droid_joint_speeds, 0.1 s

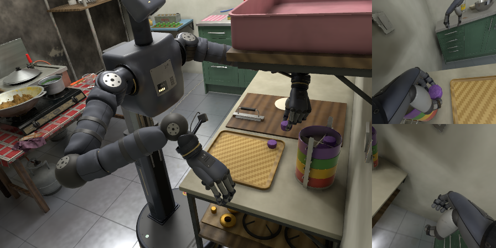R joints 54 62 -45 116 -126 81 -136, 539 -295 245, 0 0 -100, 100 0 0, 47, tips 15 16 124, 21 78 125, 4 79 125, -12 79 122, -28 81 109. L joints 64 38 -54 81 95 -74 -19, 578 129 220, -23 -18 -96, -53 85 -3, 20, tips 15 -23 124, 15 -72 125, 6 -43 69, -10 -41 61, -22 -40 55. Torso joints 779. Base. Camera 858 -731 833, -56 62 -55, 79 60 -14

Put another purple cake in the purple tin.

[0.00, 0.00, 0.00, -0.01, 0.00, 0.00, 0.00, 0.50, 0.000, 0.000, 0.000, 0.000, 0.000, 0.000, 0.000, 0.000, 0.000, 0.000, 0.000, 0.000, 0.000, 0.000, 0.000, 0.39, -0.55, -0.02, -1.01, -0.13, -0.07, -0.11, 0.94, 0.000, 0.000, 0.000, 0.000, 0.000, 0.000, 0.000, 0.000, 0.000, 0.000, 0.000, 0.000, 0.000, 0.000, 0.000, 0.000, 0.000, 0.000, 0.00]
